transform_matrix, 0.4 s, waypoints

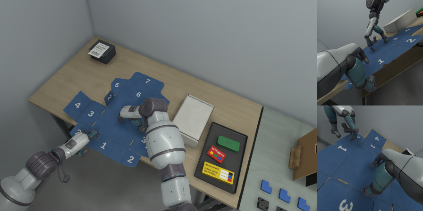R 702 57 22, 0 1 -100, -1 100 1, 55, tips 21 6 153, 22 108 154, 9 54 90. L 523 166 15, 43 -5 -90, -89 12 -43, 33, tips 24 -21 139, 24 -95 140, 8 -54 93. Base. Camera 284 -232 987, 52 18 -84, 45 -89 8
right matrix: -1.000 -0.009 0.000 0.702 -0.009 1.000 0.008 0.057 0.000 0.008 -1.000 0.022; gripper: 0.055; thumb: 0.021 0.006 0.153; index: 0.022 0.108 0.154; middle: 0.009 0.054 0.090
left matrix: -0.126 -0.895 0.428 0.523 -0.992 0.116 -0.048 0.166 -0.006 -0.431 -0.902 0.015; gripper: 0.033; thumb: 0.024 -0.021 0.139; index: 0.024 -0.095 0.140; middle: 0.008 -0.054 0.093
base: 0.000 0.000 0.000

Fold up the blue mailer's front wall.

right matrix: -1.000 -0.010 -0.005 0.701 -0.010 1.000 0.017 0.056 0.005 0.017 -1.000 0.007; gripper: 0.051; thumb: 0.021 0.009 0.153; index: 0.022 0.107 0.155; middle: 0.009 0.054 0.091
left matrix: -0.125 -0.891 0.436 0.559 -0.992 0.113 -0.055 0.155 0.000 -0.440 -0.898 0.006; index: 0.024 -0.096 0.140; middle: 0.008 -0.055 0.093
